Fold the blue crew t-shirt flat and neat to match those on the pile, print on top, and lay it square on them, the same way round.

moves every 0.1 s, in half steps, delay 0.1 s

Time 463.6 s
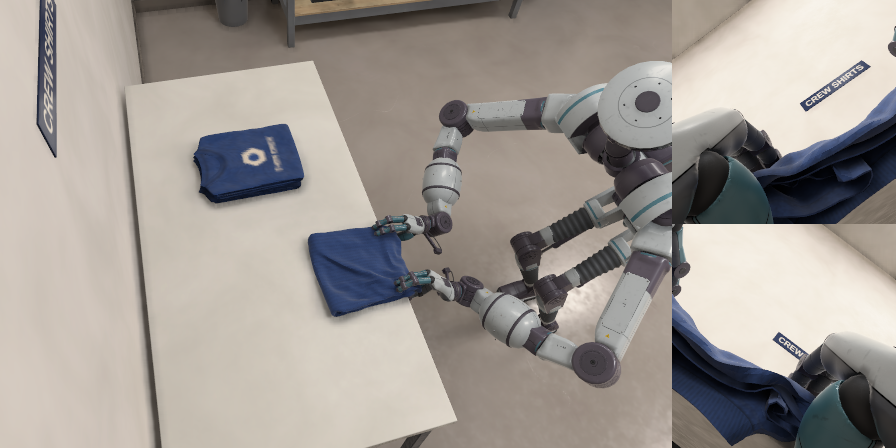C555 R566881507406521473483403484073t522512653i530605655m506606655e645866636 L581882455406521472521598501073t522488653i530395655m506394654e711860390

R498500498t499500500i501500500m499500500 Lt500498500m500501500
Rt500506500i500497500m500499500 L498500500t500490500i500506500m500503500
Rt500501500i500499500 Lt500499500i500501500m500501500
Rt500502500i500498500 Lt500494500i500505500m500504500
Rt500509500i500493500m500496500 Lt500502500i500501500m500503500
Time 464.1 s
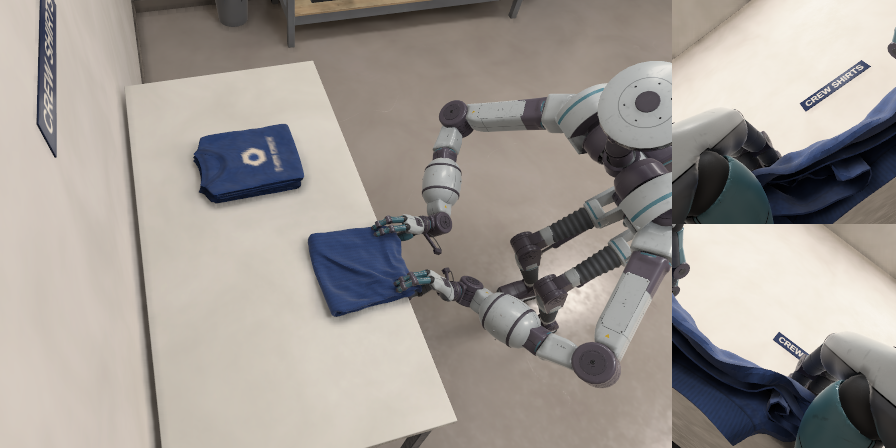C555 R565881507406521473483403484069t521515653i530603655m506605655e645866636 L581882455406521472521598501064t522483653i530399655m506397654e711860390

Rt500501500i500498500m500497500 L502500500
R502502500t500503500i500498500
Rt500496500i500502500m500498500
Rt500499500i500499500 Lt500499500i500502500m500502500
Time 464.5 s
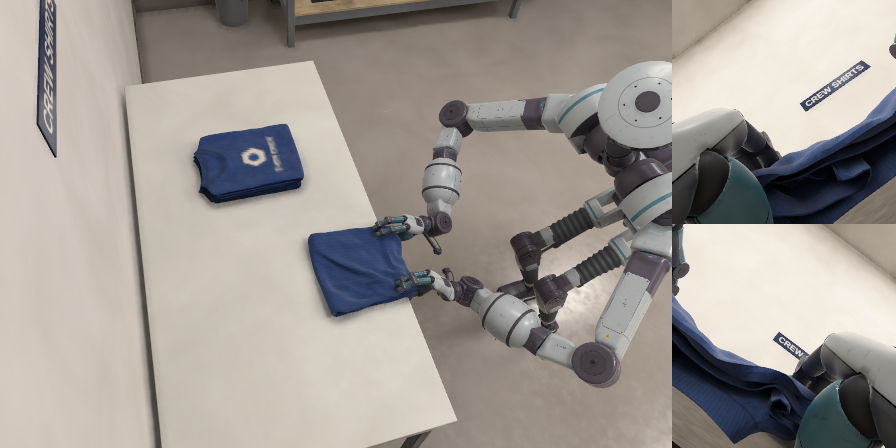C555 R565881507406521473483403484062t521519653i530599655m506602655e645866636 L581882455406521472521598501064t521484653i530400655m506399654e711860390

Rm500499500 L500502500t500497500m500501500
Rt500505500i500496500m500499500 Lt500490499i500506499m500503499e494496500
Rt500501500i500499500m500498500 Lt500499500i500501500m500501500
R500500502t500502500i500498500 Lt500494500i500505500m500504500
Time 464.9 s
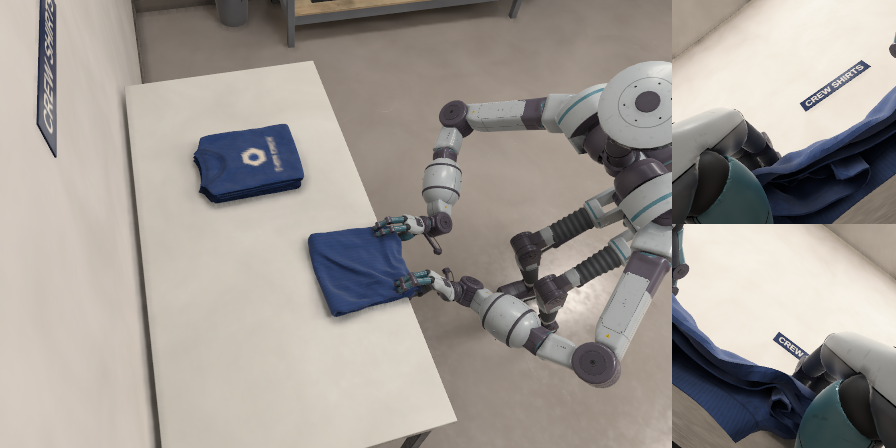C555 R566881507406521473483403484061t521519653i530598655m506601655e645866636 L581883455406521472521598501058t522480653i530402654m506401654e711859390

R504500502t500508499i500494499m500496499 L504500502t500502500i500500501m500502500
R506498502t500501500i500497500m500497500 L506498502t500501500i500501500m500501500
R508498502t500500501m500499500 L508498502t500501500i500501500
R508498504t500505500i500496500m500498500 L508498502t500499500i500503499m500501500
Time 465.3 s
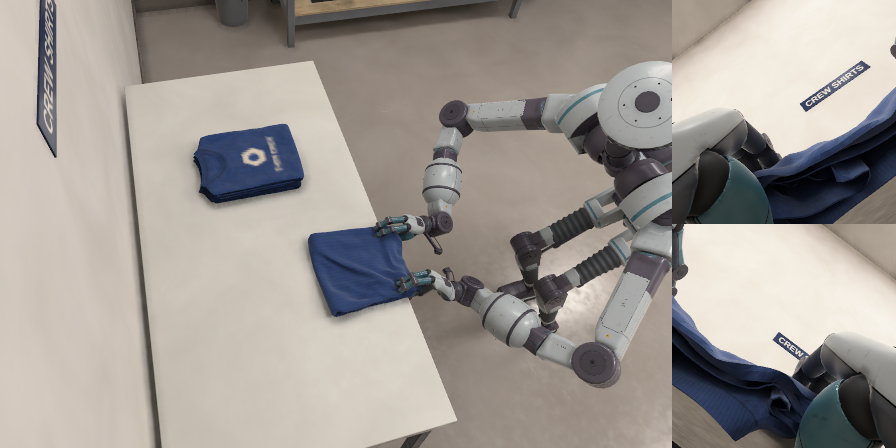C555 R566881507406521472483403484052t522524653i530595654m506597654e645866636 L582882455406521472521598501055t521479653i529404655m506403654e711859389

R508498504t500501500i500497500m500497500 L508496504t500499500i500501500m499500500
R506496504t500503500m500498500 L508494504t500495500i500504500m500502500
R508496502t500509498i500493499m500496499 L508496502t500499500i500501500m500501500
R508496502t500501500i500497500m500498500 L506496502t500497500i500504500m500504500
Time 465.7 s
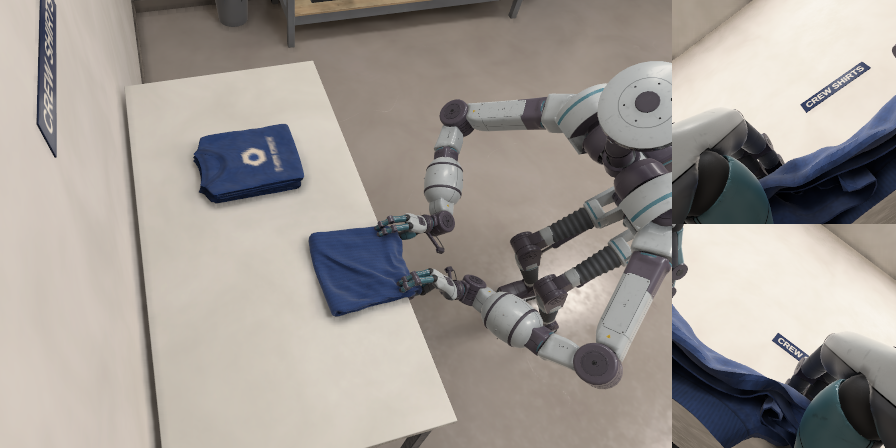C555 R568880508406521473483403484049t521525653i530593655m506594654e646866637 L583881456406521472522598501052t521477653i529406655m506404654e712859389

R508496502t500499500m499500500 L506494502t500498500m500505500
R506494504t501507499i500495499m500498500 L506494504t500496500i500504500
R506494504t501518497i500488498m500494499 L508494504t499500500i500501500m500501500
R506494502t502521495i500486497m500492498 L506494502t500491499i500506499m500502500
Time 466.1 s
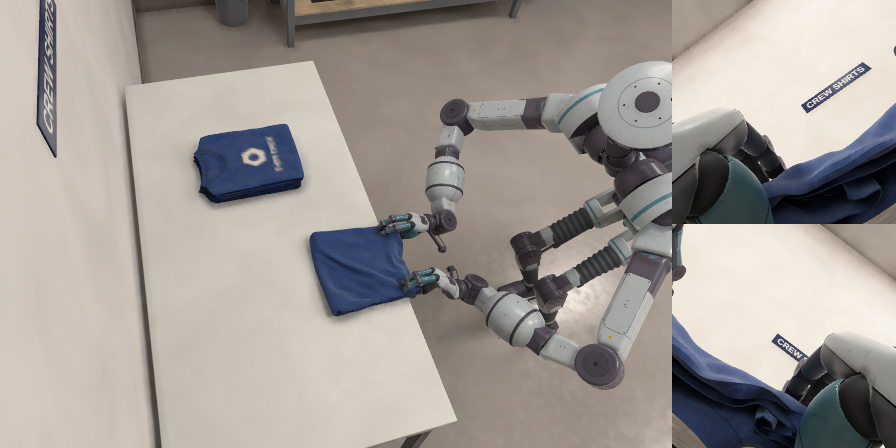C555 R569879508406521473483403484042t522529653i530589654m506593654e647866638 L585880456406521472522598501044t522474653i529410655m506409654e712859388

R504490500498500502500t501515496i500491498m500495499 L504494500t501482497i500512498m500506499
R502490500t501509498m500497500 L504494500t502478495i500515497m500508498
R502490500t500511497i500494499m500497500e496490502 L502492500t502482495i500512497m500508498
R502488500t501513497i500494499 L502488502t501485496i500508498m500506499
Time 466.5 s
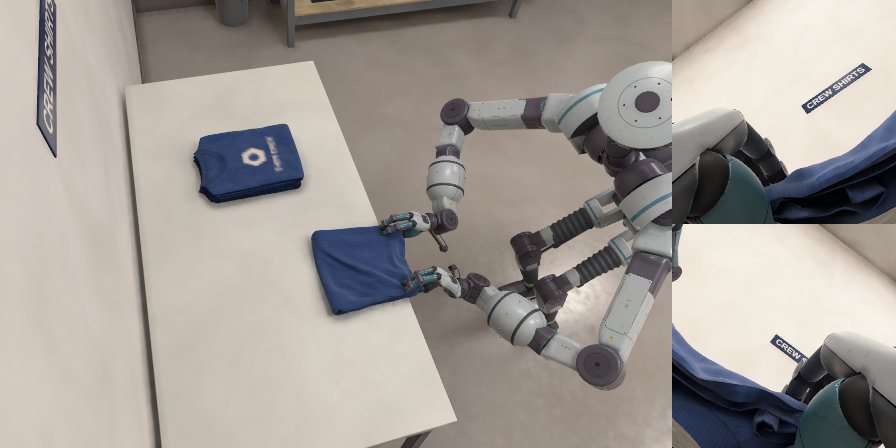C555 R570878509406521472483403484026t522536652i530581653m506585653e647866639 L586880456406521473522598501026t522464652i529421653m506414653e713859388

Rt500511498i500496500 Lt501489497i500504499m500502500
Rt500509499i500499501m500500501 Lt500491498i500501501m500500501
Rt500507499i500500501 Lt500493499i500499501
Rt500507499i500501500 Lt500494499i500499501
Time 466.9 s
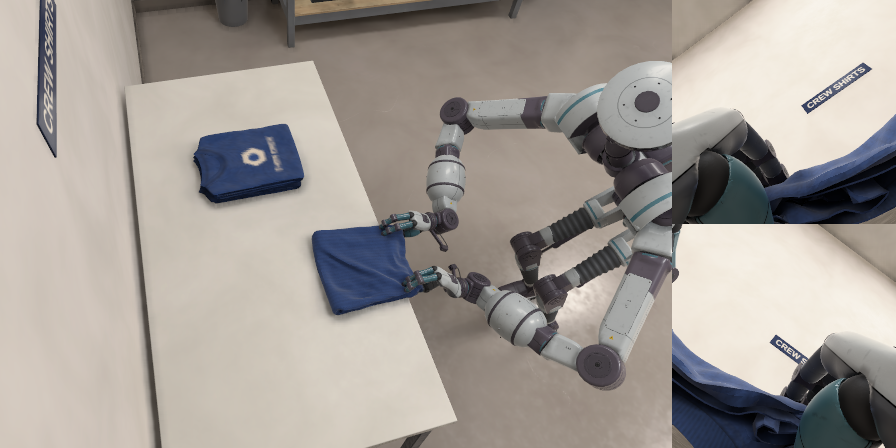C555 R570877509406521472483403484027t522534653i530579654m506583653e646865639 L586879456406521472522598502025t522466653i529424653m506419653e713858388

R502496502t500506499 Lt500494499i500499501m500500501
Rt499506499i500501500 Lt500495499i500498501
Rt499505499 L502498500
Ri500501501 Lt500495499
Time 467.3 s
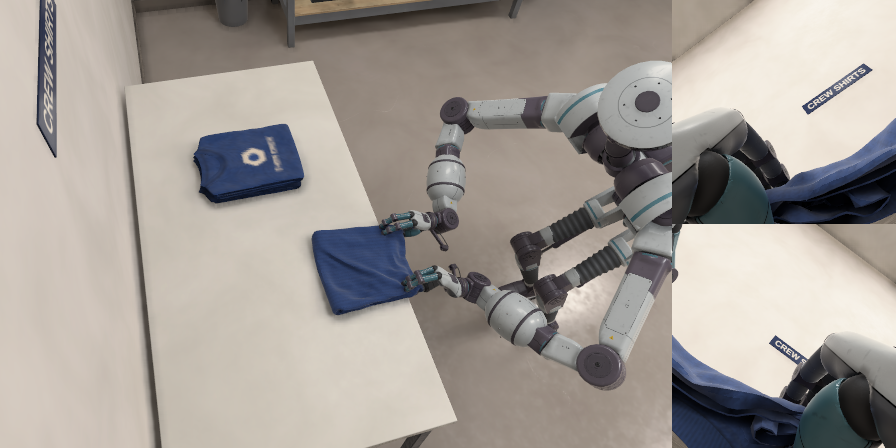C555 R571877509406521472483403485029t522532654i530580654m506583654e646864639 L586878456406521473522598501028t522468653i529421654m506418654e713858388

Rt499505499m500501501 Lt500496499
R504498502t499504499i500501500 L506496502i500499500
R508496502t499503499m500499500 L508494502t500497500i500498500
R508494502t499502499m500498500 L508494502t500498500i500498500
R504496502t500501500m500499500 L504498500
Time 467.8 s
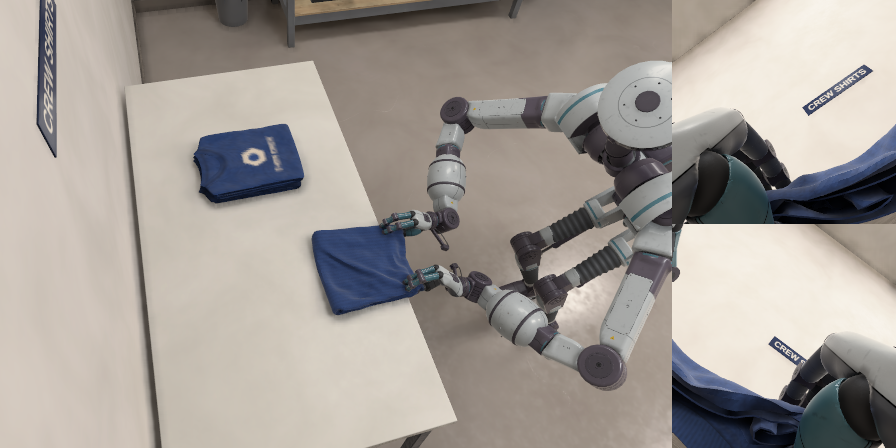C555 R572876509406520472483403485028t522535653i530581654m506583654e647864639 L587877457406521473521598501026t522465653i529420654m506418654e714858387

R500496500 L502498500t500498500i500501500
R500496500t501510498i500494499m500497499 L500496500t500491498i500505499m500503499
R502496500t501520495i500488497m500494498 Lt501483495i500511497m500505498
R502496500t499500500i500500501m500498500 L500496500t502477492i500515495m500508497
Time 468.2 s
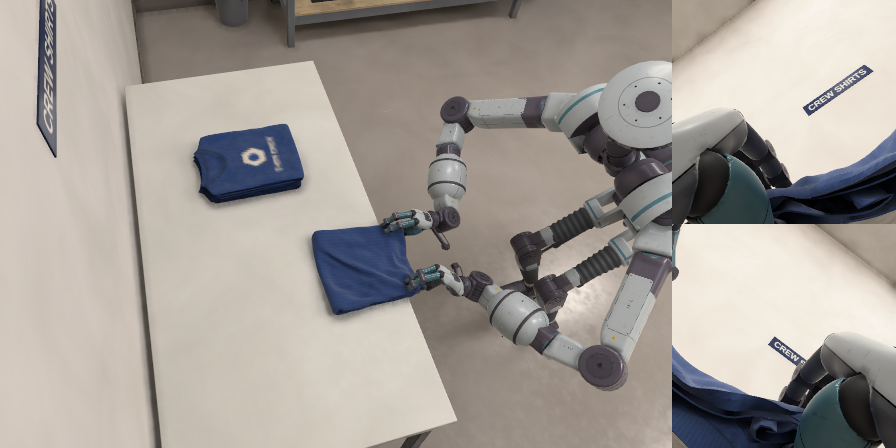C555 R572875509406521472483403484019t522540652i530578654m506581654e647864640 L587877457406521472521598501018t522460652i529423654m506420654e714858387

R502496500t499494502i500502501m500498501 L500496500i500512496
R500496500t500501500i500498500m500499500 L500496500t501488496m500504499e496492496
R500496500t502515495i500489496m500495498 L502496500t501488496i500510497m500503500
Rt503523492i499485495m500493497 Lt501487496m500503500
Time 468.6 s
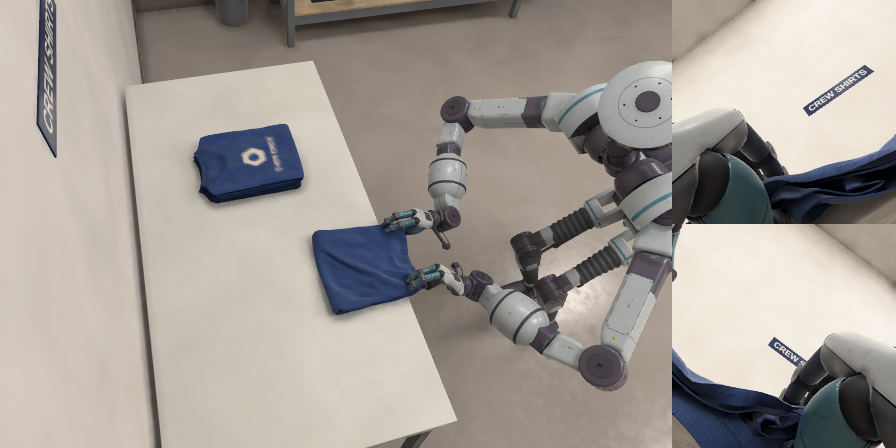C555 R572874509406521472483403484012t522544652i530575654m506578654e647864640 L587876457406521472521598501003t523450649i530427652m506426652e714857387

R502496500 L502496502t501487495i500512496m500504499
R502496502 Lt501486495i499513496m500505499
R500496502i500488496m501496499 L500496500
R500496500t502516494 L500496500t501485495i499514496
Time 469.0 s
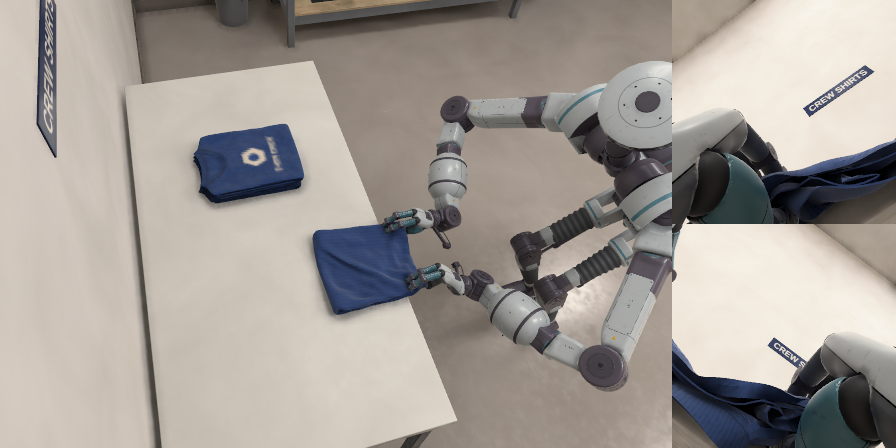C555 R572874509406520472483403484005t522549650i529573653m506574652e647864640 L588875457406521472521598501002t523450650i530427653m506428652e714857386

R500496500m500495499 L500494500t501484494i500514495m501505498
R500496500t502517494i500487496 Li500515495
R500496500m500495498 L500496500t501483494
R500496500t502518494i500486495m500495498 L500496500
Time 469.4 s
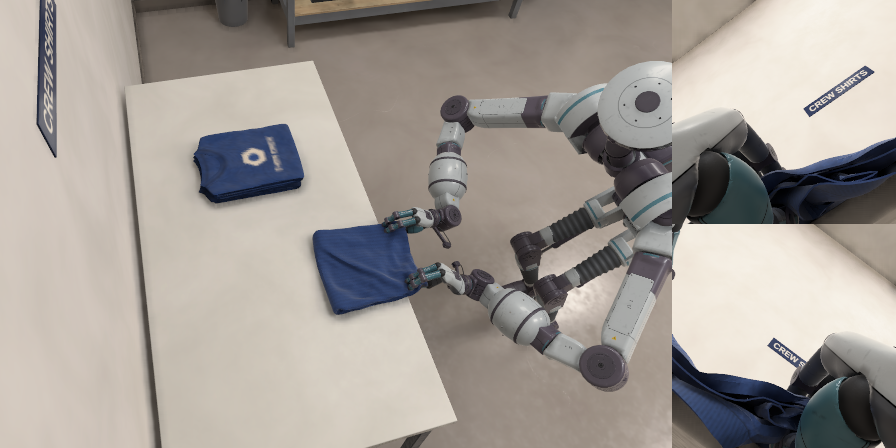C555 R572873509406520472483403484004t522549651i530573653m506574653e647864640 L588874457406521472521598501001t523450650i529428654m506429652e714856386

R500496500i499486495m500494498 L500494500m500505499
R500496502 Lt501482493i500516494
R500496500t502519493i499485495
R500498500m501494498 Li500517494m500505498
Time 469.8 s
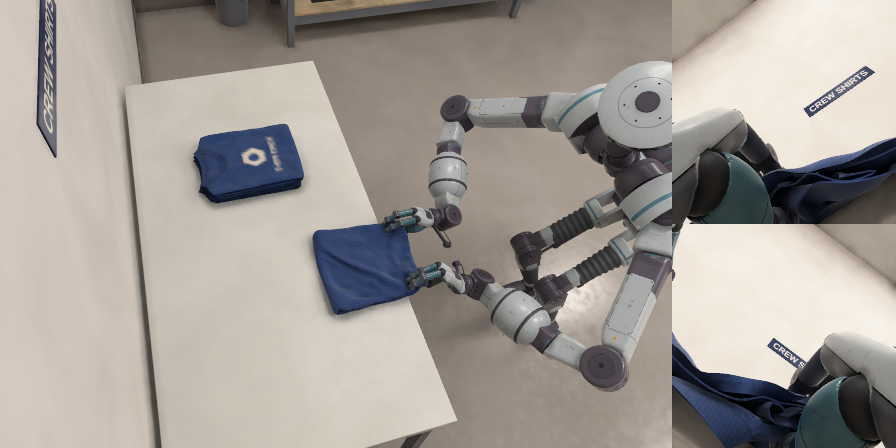C555 R572872509406521472483403484004t522549651i529573654m505573653e647863641 L588874457406521472521598501001t523450651i530428654m506430653e714856386

Rm501493498
Ri500484494 Lt501481493m500505498
Rt503520492 Lm500506498
Rm500493497
Lt501480492
Li498517493
hold
R500494500502500498500 L500492500500500498500
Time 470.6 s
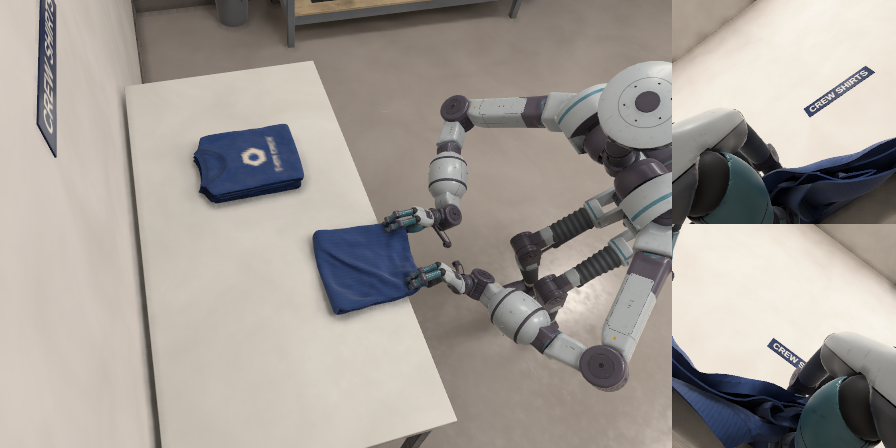C555 R572872509406521472483403484004t522548652i531572654m506573654e647863641 L588874457406521472521598501000t523450651i530428654m506431653e714856386

R500484500502498496500 L500482500500500496500
R498472500502498494500e492478508 L500474500502500494500
R498468500502500492500e490476508 L498470500502500492500
R496464498504500490500t502521492e490478506 L496464498504500490500
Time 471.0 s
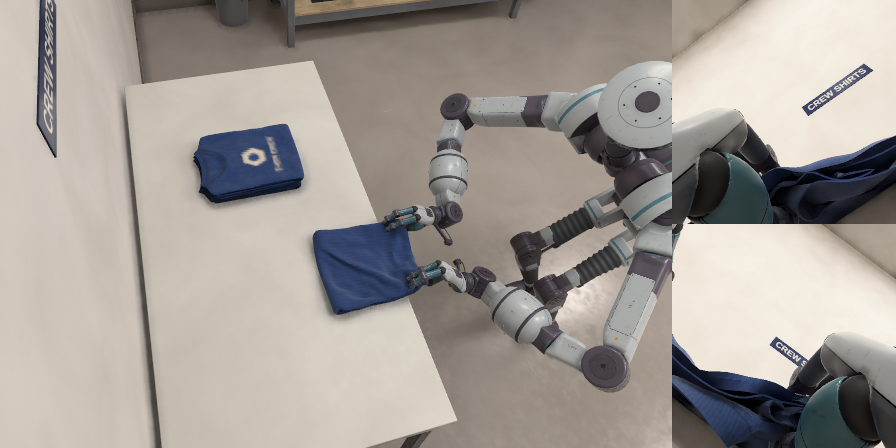C555 R572869509407523472481403483004t522548652i531572654m506573654e646861642 L588871457407523472524597502000t522450651i529428654m506431653e714855385

R496466498504500490500e490478506 L496462498504500490500
R494460498504500490500 L496462498504500490500
R494460498503500488500 L494460498503500488500e495470488
R492458498505500486500 L492460496503500486500e495466488
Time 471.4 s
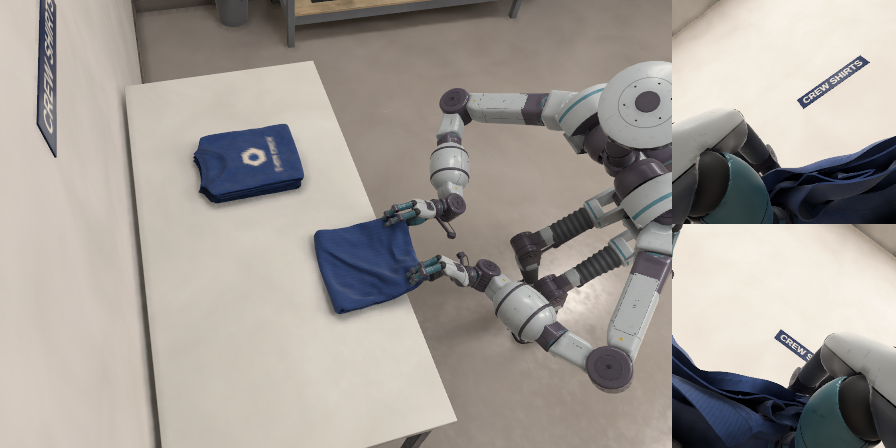C555 R571862509409531473474405481004t522548652i531572654m506573654e644856643 L587864457409531473531595504000t522450651i529428654m506431653e714850383

R490458498505500486500 L492458496505500486500e495466488
R490458496505500484500 L492458496505500484500e494466490
R490462494505500484500 L490460498505500484500e492466490
R488460495505500484500 L486460497503500484500
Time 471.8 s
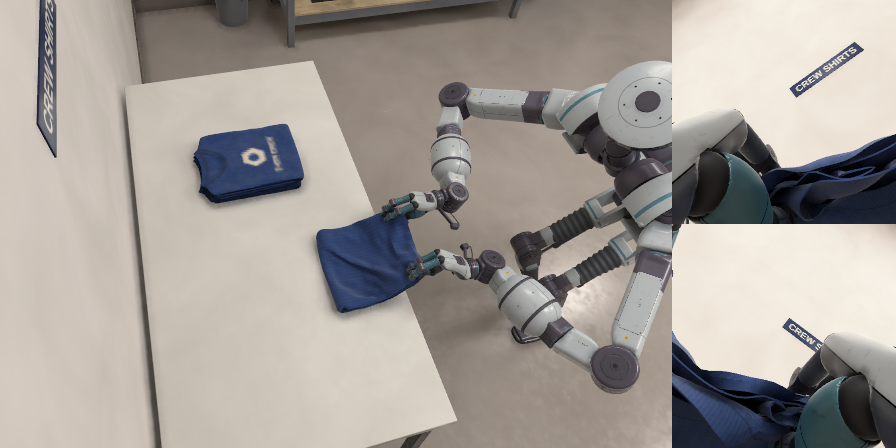C555 R569854508413541474464409478004t522548652i531572654m506573654e641850644 L585856456413541474541591507000t522450651i529428654m506431653e713843380

R488462497505500484500 L486462497503502484500
R486464497503500486500 L486464495505500486500
R486466495503500486500 L486466495505500486500
R484472495503500486500e484466495 L486470497503500486500
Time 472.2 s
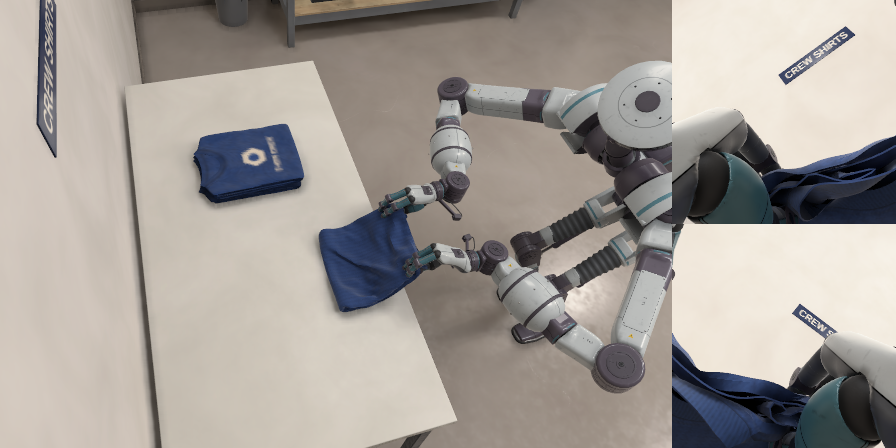C555 R566847508418551476454415476004t522548652i531572654m506572654e638844643 L582848455418551475551586509000t522450652i529428654m506431653e711837379

R484472497503500488500 L486472497503500488500
R486476497504500490500 L488476497504500490500e490472496
R490480496504500490500 L488480497504500490500e490474496
R494486496 L492486496e494482498
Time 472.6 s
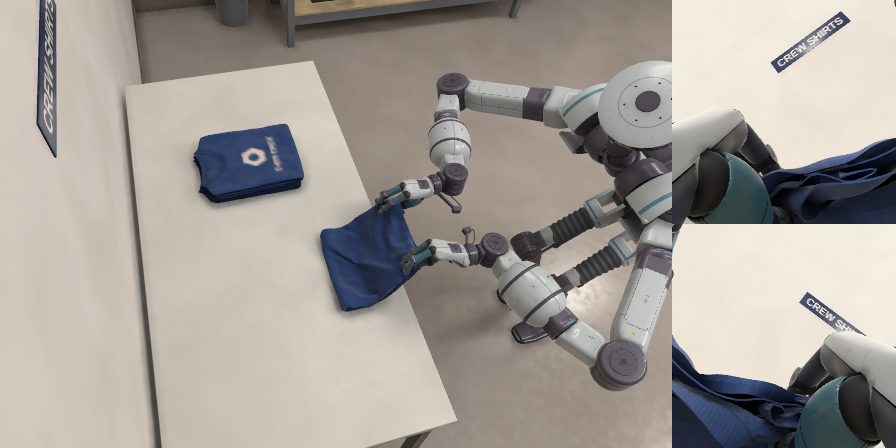C555 R563842507423559477447420474004t522548652i531571654m506572653e635838642 L579843455423559477558581512000t522450652i529428654m506431653e708831379

hold
R500498500
hold
hold
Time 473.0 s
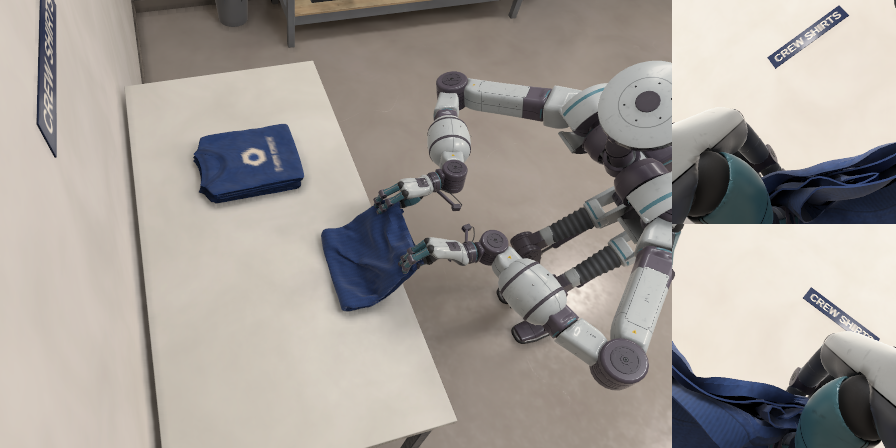C555 R563840506424561477445421473004t522548652i531571654m506572653e634836641 L578841454424561477560579512000t522450652i529428654m506431653e708829379

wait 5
R492490498502500496500 L494490498502500496500
R486482497504500492500 L486482497504500492500
R482474495503500488500 L482472495504500490500
R482474495503500488500 L482472495503500488500
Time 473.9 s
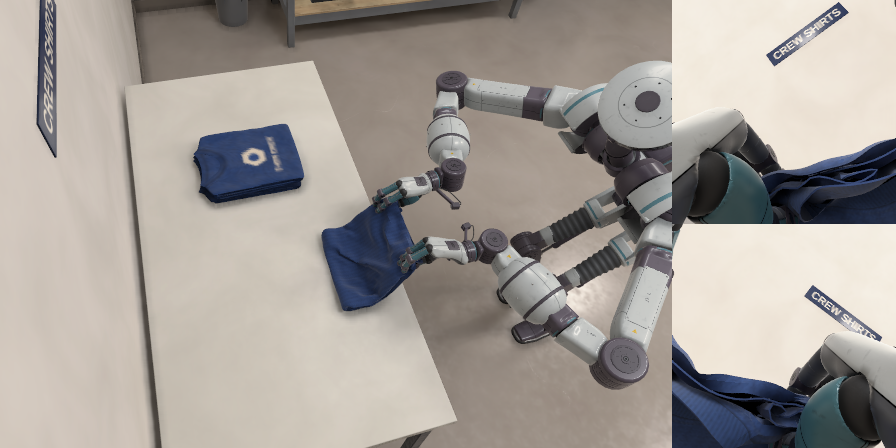C555 R561838506426563478443423472004t522548652i531571654m506572653e633835641 L577840454426563478562577513000t522450652i529428654m506431653e707827379

R480466493503500488500 L480466493503500486500
R480466493505500486500e483460487 L480466493503500486500i500517494e484460501
R476462493505500484500e481454485 L476462493505500486500
R474460493505500484500e483458485 L476462493505500484500
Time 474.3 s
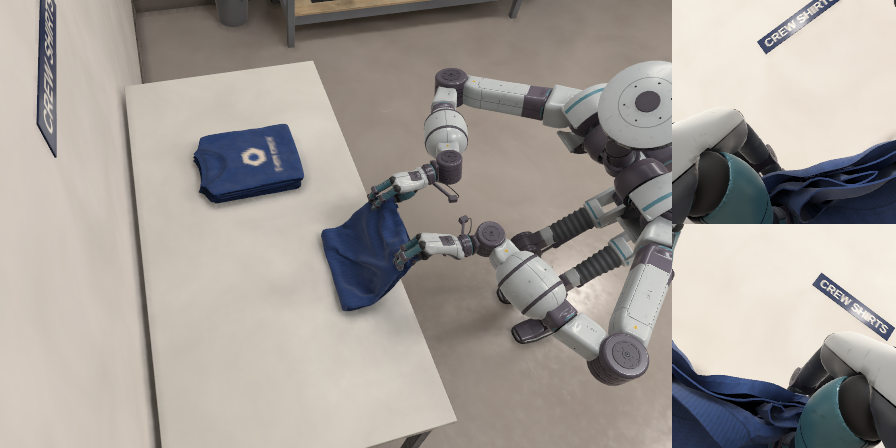C555 R557833505432571480436430470004t522548652i530571654m506572653e630828638 L573834452432571479569571515000t522450652i529428654m506431653e703821379

R474460491505498484500e483458481 L474460491505502482500t502479492i500518494m501505498
R474458491505500482500e483456479 L474456491505500482500
R474456491505500482500e483456475 L474456491505500482500i500518493m500506497
R472452491505500482500e483456473 L472454493505500482500t502477491
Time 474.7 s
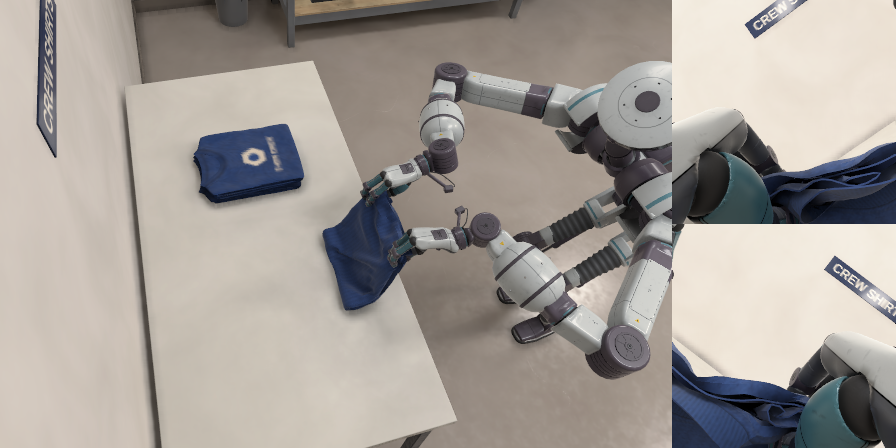C555 R552825503441579483428439468004t522547652i530571654m506572653e626819634 L567826451442579482577561518000t523451652i529429655m506432653e699812381

R472454493505500482500e483456469 L472454491505500482500
R472454491507500482500e485456469 L472454491505500482500
R471452489507500482500e484456465 L472454491507500482500m501505498
R470452491505500482500e486456465 L469454489507500482500
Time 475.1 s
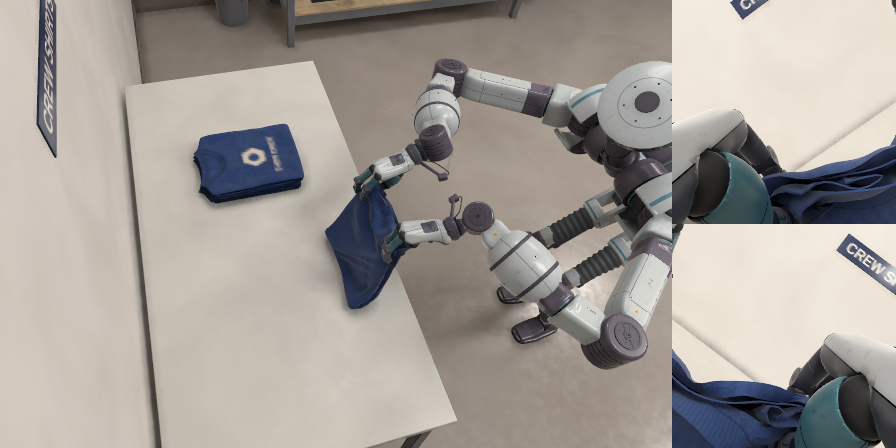C555 R546816502453587486420451465004t522547652i530571654m506572653e622810628 L562817449453587485585549520000t523451652i529430655m505432653e693804384

R470456491505500480500 L469456489505500482500
R468454491505500482500 L470454491505500482500
R472456491505500482500 L474456493505500482500
R476456493505500484500 L478454493505500482500
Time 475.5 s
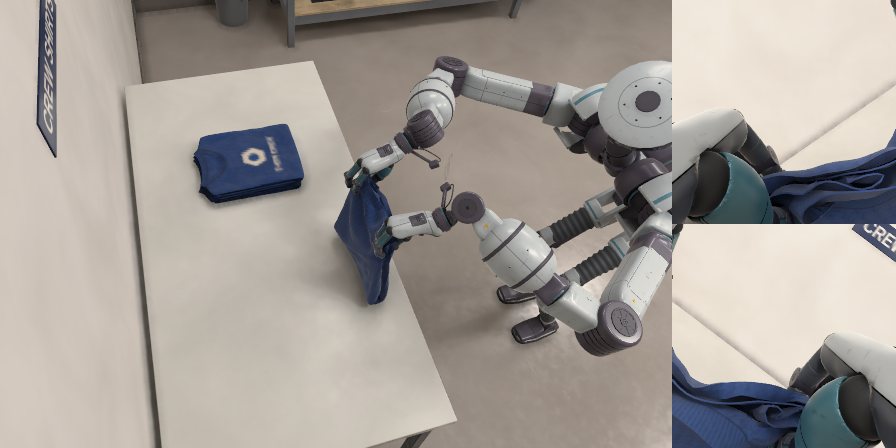C555 R540807500465593490414464464004t522547652i530571654m506572653e619802619 L556808448465593489591536522000t523452652i529430655m506433653e687796390

R484454495505500484500 L484454495505500484500
R490454494505500486500 L488454497505500486500e479462525
R492452496503500488500 L490454496503500488500
R492454498504500490500 L492452498502500490500
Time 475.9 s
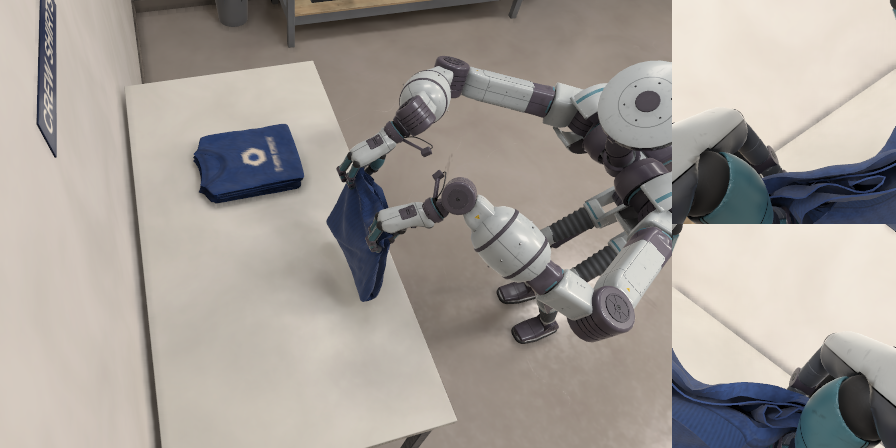C555 R537798499477597493410476462004t522547652i530571654m506572653e617794611 L552799446477597493594524523000t523452652i529430655m506433653e682789395

R492458500504500492500 L494458498502500492500
R494460498504500494500 L496460500502500494500
R496460498502500494500 L498464498502500494500
R500466498502500494500 L498466498502500494500
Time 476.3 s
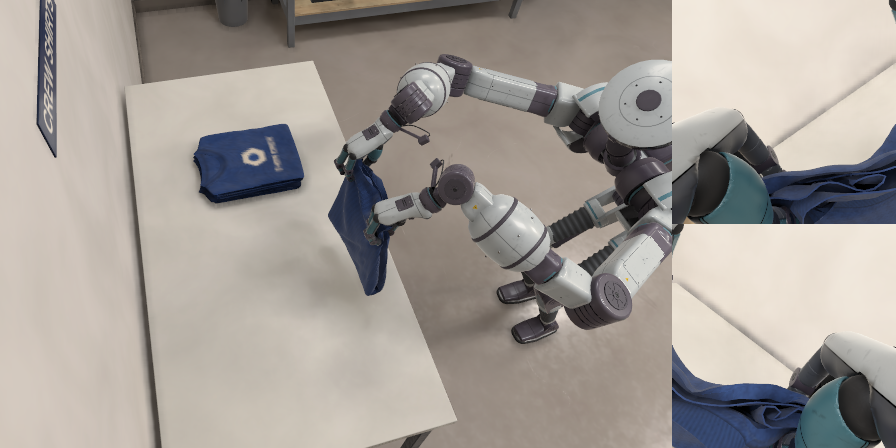C555 R535789499484599495409483462004t522547652i530570654m506572653e617788605 L551791446484599495596517523000t523452652i529430655m506433653e678783400

R500478500 L500478500
Re502486500
hold
hold
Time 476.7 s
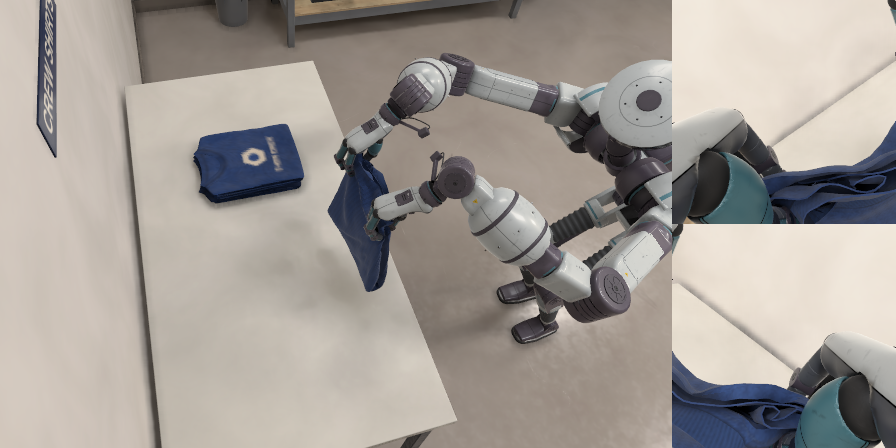C555 R536785498487599496409486462004t522547652i530570654m506572653e617784602 L551786446487599496596514523000t523452652i529430655m506433653e677780402

hold
L500500500
hold
R500498502
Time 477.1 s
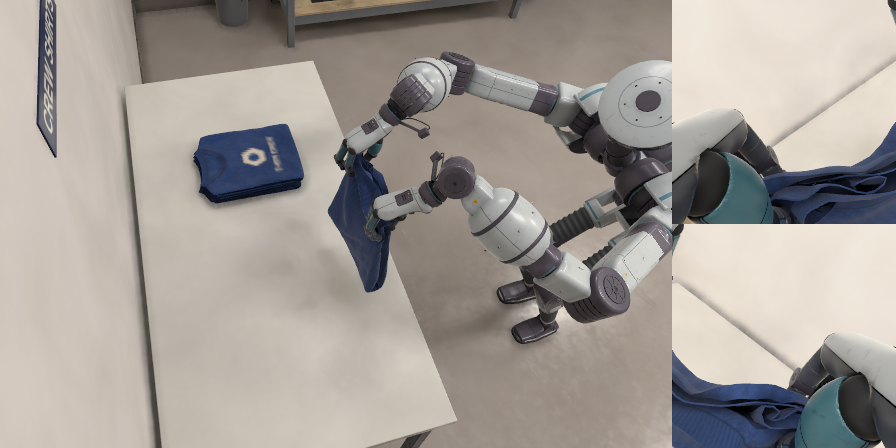C555 R536785498487599496409486462004t522547652i530570654m506572653e617784602 L551786446486599496596514523000t523452652i529430655m506433653e677780402

hold
hold
hold
hold
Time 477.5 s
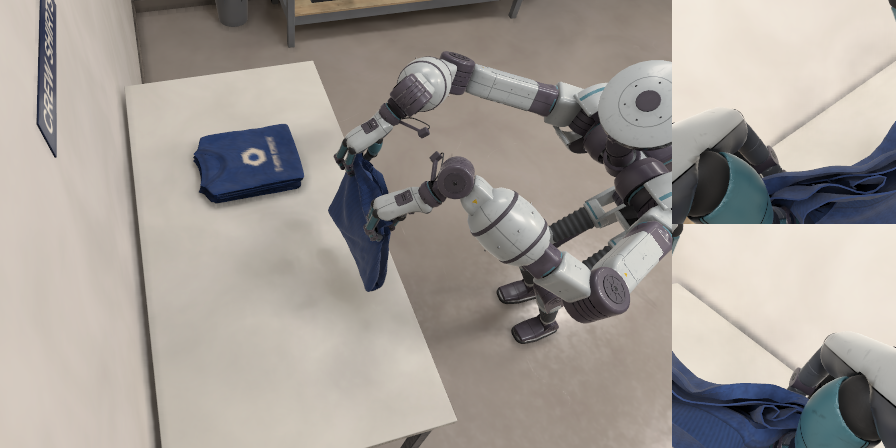C555 R535784499486599496409486462004t522547652i530570654m506572653e617784602 L551786446486599496596514523000t523452652i529430655m506433653e677780402

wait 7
R502500500 L502498500 B501500500
R504500502 L504498502e504494498 B502500500
R506500502 L506500502e506494496 B503500500
R506500504 L506500502 B504500500
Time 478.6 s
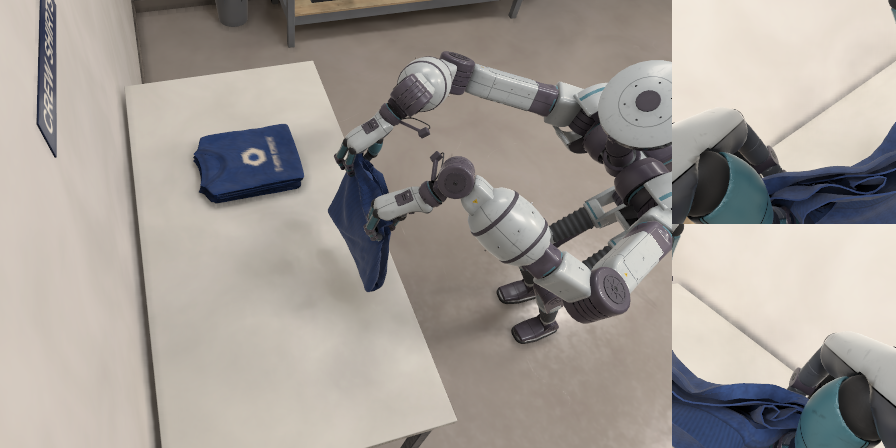C555 R536784498486599496409486462004t522547652i530570654m506572653e617784603 L551786446486599496596514523000t523452652i529430655m506433653e677780402

R508500504 L508500502 B505500500
R508500504 L510500504 B505500500
R510500504 L510502506 B506500500
R514498505 L512500505 B507500500
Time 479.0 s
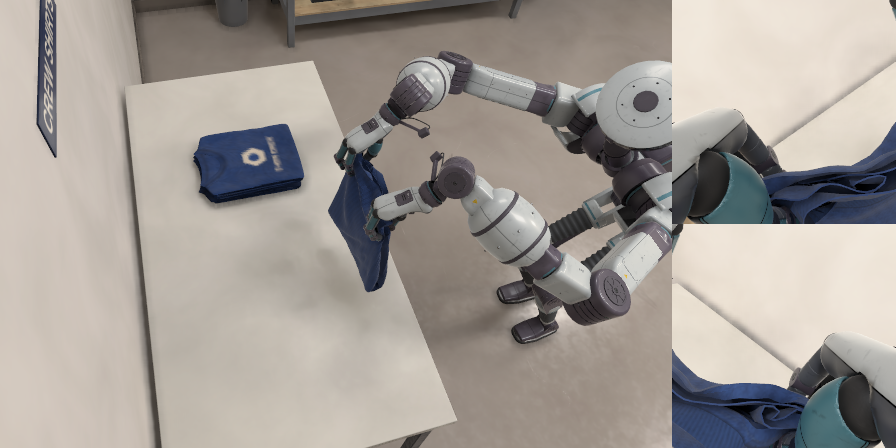C555 R535785498486599496409486462004t522547652i530570654m506572653e615784603 L551786446486599496596514523000t523452652i529430655m506433653e676780400

R514498505 L514498505 B508500500
R514500505 L516500505 B508500500
R516500505 L516500505 B509500500
R518500505 L518500505 B510500501
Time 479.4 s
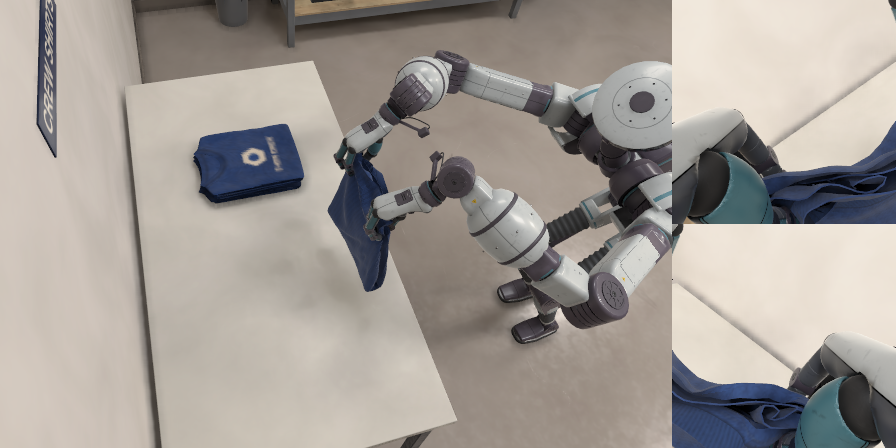C555 R535784499486599496409486462004t522547652i530570654m506572653e612785605 L551786446486599496596514523000t523452652i529430655m506433653e674780398

R520500507 L520498505 B511501501
R520502507 L520500507 B511501500
R522500507 L522500507 B512500500
R524500509 L522500509e512492491 B512500500
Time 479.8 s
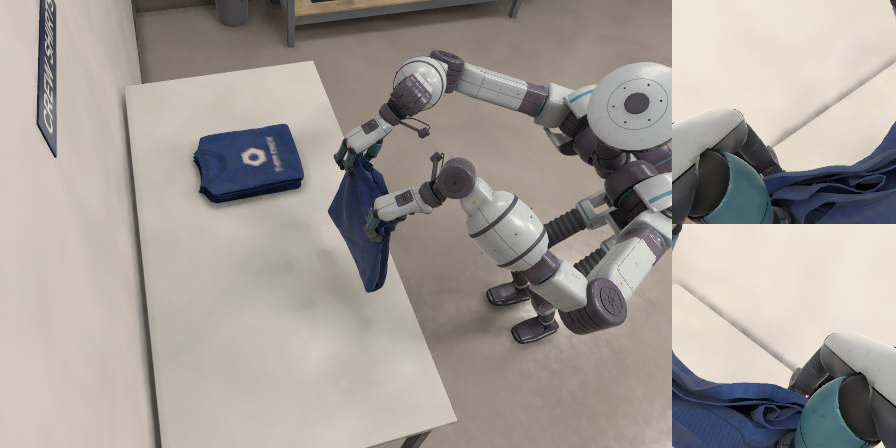C555 R535784498486599496409485462004t522547652i530570654m506572653e609785606 L551786446486599496596515523000t523452652i529430655m506433653e672780395

R525500511e503496514 L524500509 B513500500
R524500509 L526500509 B514500500
R526496507 L526498509 B514500500
R528500509 L526498509 B515500501
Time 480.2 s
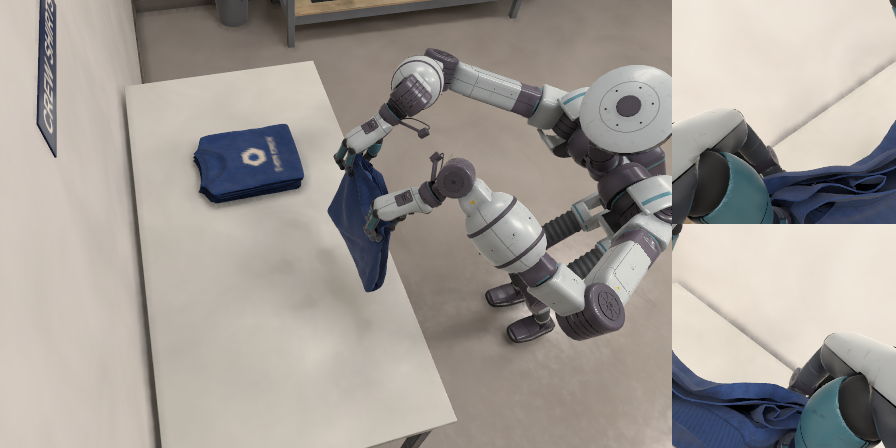C555 R535784499486599496409485462004t522547652i530570654m506572653e604785608 L551786446486599496596515523000t523452652i529430655m506433653e670780391

R529500511 L528500509 B515500500
R529498511 L528498509 B516500500
R529500511 L529500511 B516501500
R531500511 L531500513 B517501501
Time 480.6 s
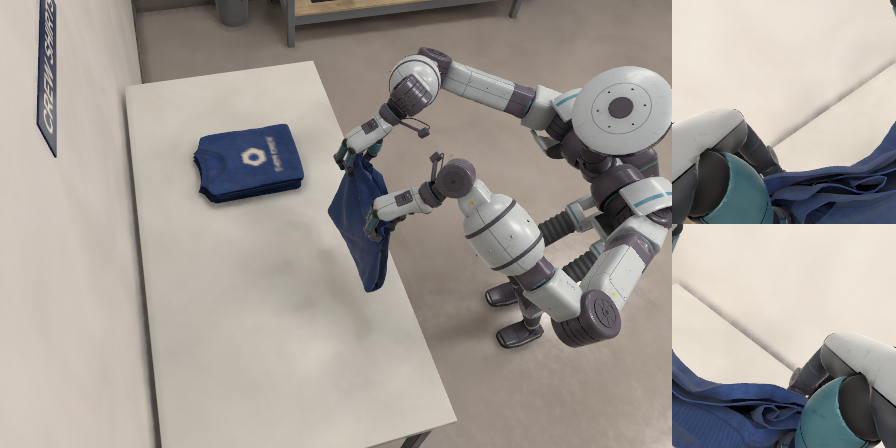C555 R535784498486599496409485462004t522547652i530570654m506572653e599786610 L551786446486599496596515523000t523452652i529430655m506433653e666780387

R531500511502500498500 L532502511 B517500501
R532498511e507494516 L532500509e516494489 B517500500
R533500513e507494520 L531500511 B517500500
R533498513 L533498513 B517500500
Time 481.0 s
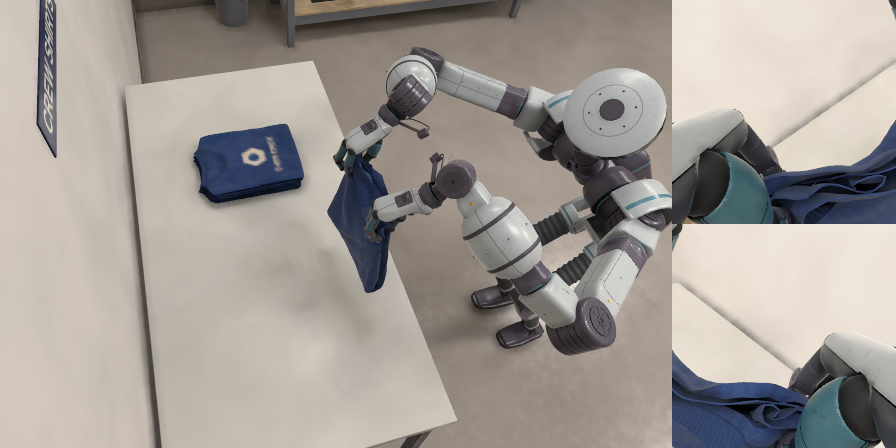C555 R535785498486599496409486461004t522547652i530570654m506572653e593786610 L551786446486599496596515524000t523452652i529430655m506433653e662780382

R534502510 L533502513 B518500500
R532498511 L532500511 B518501500
R533500513 L532500511 B518501501
R533500513 L534498510 B518500501
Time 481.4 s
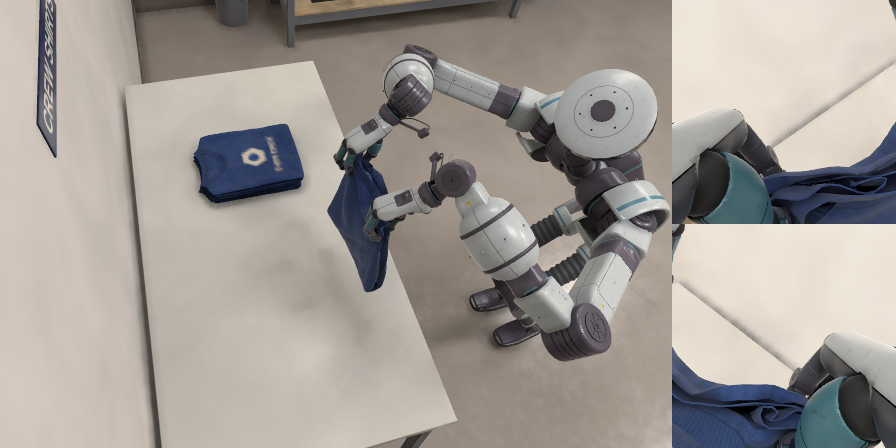C555 R535784498486599496409486461004t522547652i530570654m506572653e587786612 L550786446486599496596515523000t523452652i529430655m506433653e658780378

R535498512 L535498512e516490491 B518500500
R533500513 L533500513e516490491 B518500500
R533500513 L533500513e512494493 B518500500
R532500511 L534500510 B518500500
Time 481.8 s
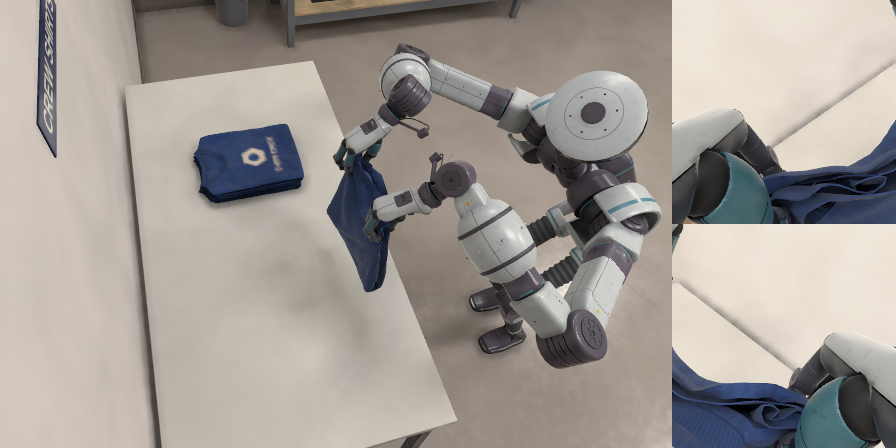C555 R535784498486599496409486461004t522547652i530570654m506572653e581786613 L550786446486599496596515524000t523452652i529430655m506433653e654779373

R534500510 L532500511 B518501500
R532498511500502498500 L532498511500502498500 B518501501
R532498511e509492516 L532500511 B518500501
R532500511 L532500511 B517500500
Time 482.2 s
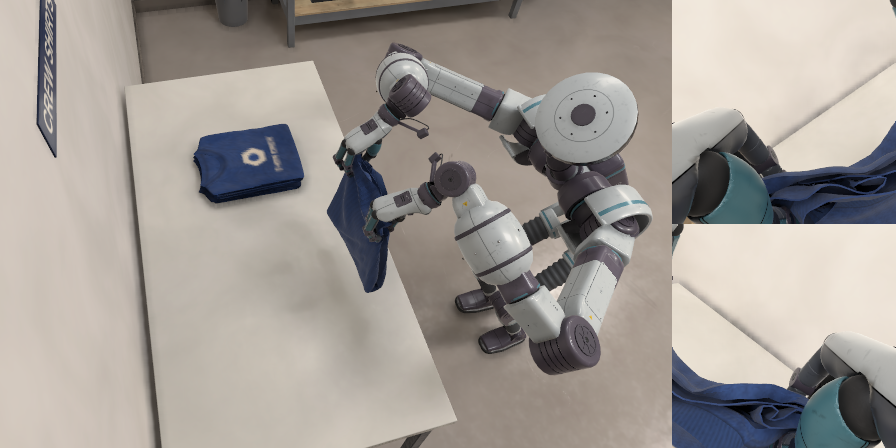C555 R535784498486599496409486462004t522547652i530570654m506572653e575786613 L550786446486599496596514523000t523452652i529430655m506433653e649779369

R531500513 L531500513 B517500500
R531500513 L531500513 B517500500
R531498511 L528500509 B516500501
R528500509 L528500509 B516500500
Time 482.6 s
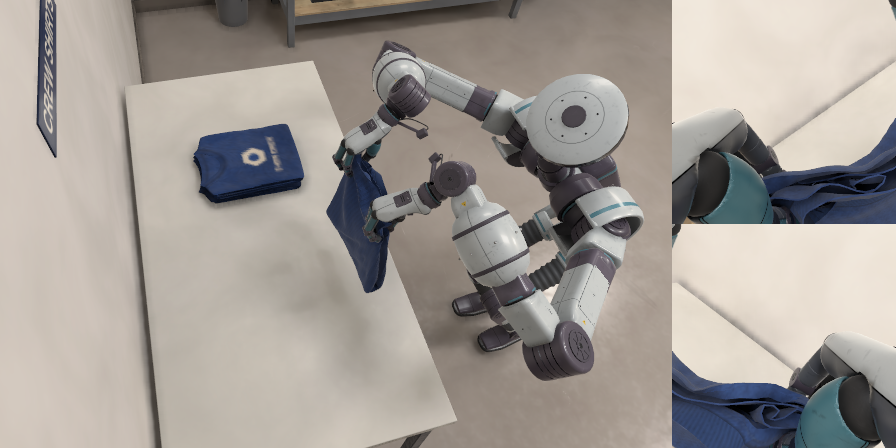C555 R534784498487599496409486462004t522547652i530570654m506572653e569786614 L550786446486599496596514523000t523452652i529430655m506433653e644779366

R529500511 L528498509 B515500500
R529498511 L529498511 B515501500
R527498511 L526500509 B514501501
R526498507 L526500507e512490495 B514500500
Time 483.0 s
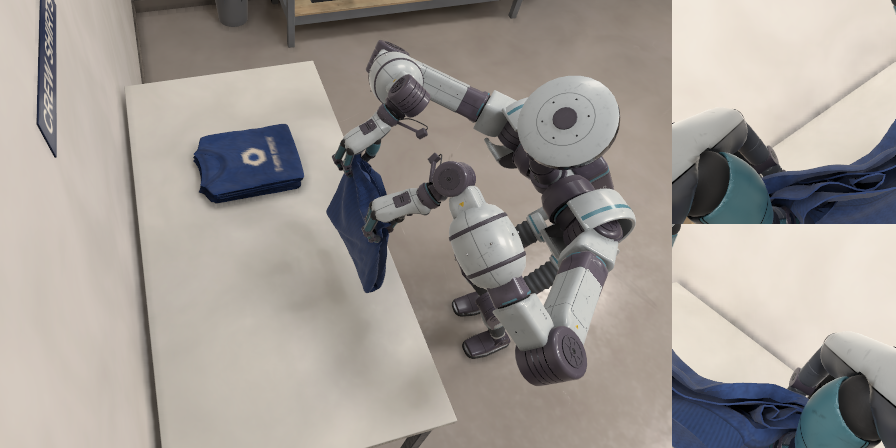C555 R534784498487599496409486462004t522547652i530570654m506572653e564786614 L550786446486599496596514523000t523452652i529430655m506433653e640779363

R524500507 L524500507 B514500500
R522500509 L523498511 B513500500
R522500509 L522500509 B512500500
R522500507e506490510 L522500507 B511500500
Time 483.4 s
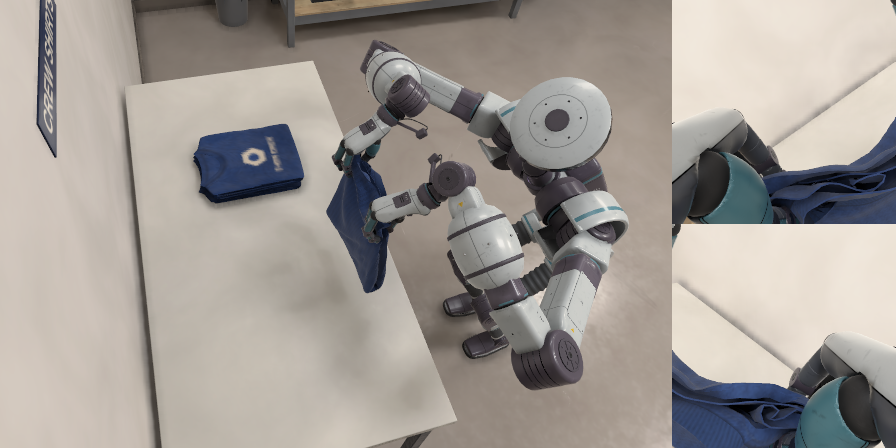C555 R534784498487599496409486462004t522547652i530570654m506572653e559785614 L550786445486599496596514523000t523452652i529430655m506433653e636778360

R520498507e506490510 L520500507 B511500501
R518498507 L518498507 B510500501
R516502507 L516500505 B509500500
R516500505 L516500505 B509500500
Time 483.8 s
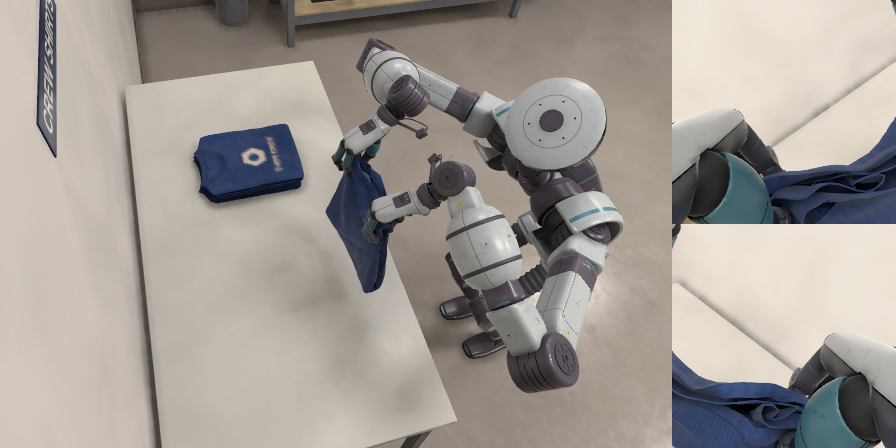C555 R534784498487599496409486462004t522547652i530570654m506572653e556784614 L550786445487599496596514523000t523452652i529430655m506433653e633777358

R516500505 L516500505 B508500500
R514498503 L514498503 B507500500
R510500504 L510498504 B506501500
R510498504 L510498504 B506501500
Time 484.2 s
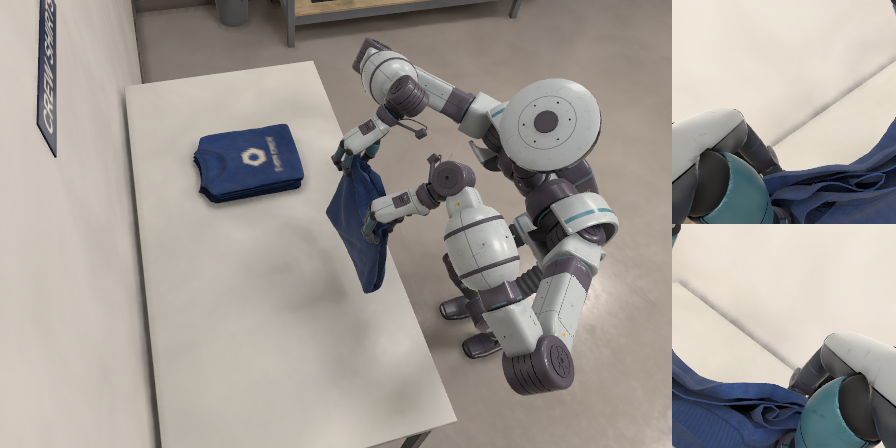C555 R534785498487599496409486462004t522547652i530570654m506572653e553784614 L549786445487599496596514523000t523452652i529430655m506433653e631777357

R508500504 L508500504 B505500500
R508500502 L508500502 B504500500
R506500504 L506500504
B502500500
